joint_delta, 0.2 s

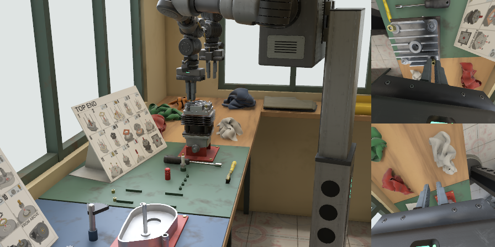R joints 103 41 -119 109 -68 3 62, 490 -310 1083, 0 0 -100, -100 -7 0, 18. L joints 96 -10 -117 85 -63 9 91, 472 -41 1039, -1 1 -100, 100 -7 -1, 9. Torso joints 916. Base. Camera -261 1545 1435, 41 -87 -28, -90 -43 -1

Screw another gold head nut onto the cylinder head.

R500499500498500501499500 L520494468510539515276498 B500500500
